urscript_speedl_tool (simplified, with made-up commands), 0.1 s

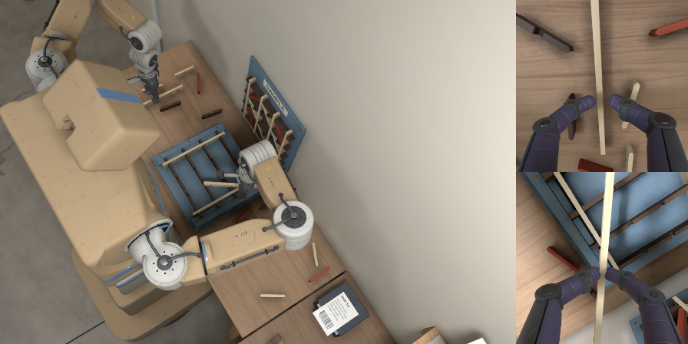R 104 1462 524, -6 99 12, 2 -12 99, 2, tips 0 -9 145, 0 9 146. L -198 1539 858, 0 100 0, -54 1 84, 15, tips 0 16 146, 0 -15 146. Base. Camera 2444, 10 93 36, 99 -10 0

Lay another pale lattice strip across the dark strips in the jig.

right: speedl(in_tool([0.132, 0.072, 0.032, 0.16, 0.24, -0.66]), a=5)
right: rq_move(255)
right: set_thumb([0.000, 0.000, 0.000])
right: set_index([0.000, 0.000, 0.000])
left: speedl(in_tool([0.000, 0.000, 0.000, 0.00, 0.00, 0.00]), a=5)
left: rq_move(225)
left: set_thumb([0.000, 0.000, 0.000])
left: set_index([0.000, 0.000, 0.000])
set_base([0.000, 0.000, 0.00])
